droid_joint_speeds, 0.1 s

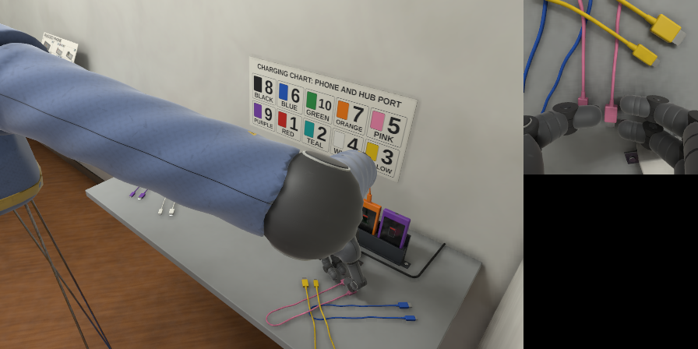R joints 65 66 -92 93 -63 -19 39, 690 -586 867, 10 -10 -99, 26 96 -7, 18, tips 0 -21 158, 15 19 160, -15 19 160. Torso joints 913. Base. Camera 39 -950 1661, 58 61 -54, 73 -69 1

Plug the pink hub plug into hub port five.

[-0.03, -0.01, 0.00, -0.04, 0.04, 0.00, -0.03, 0.88, 0.000, 0.000, 0.000, 0.000, 0.000, 0.000, 0.000, 0.000, 0.000, 0.000, 0.000, 0.000, 0.00]
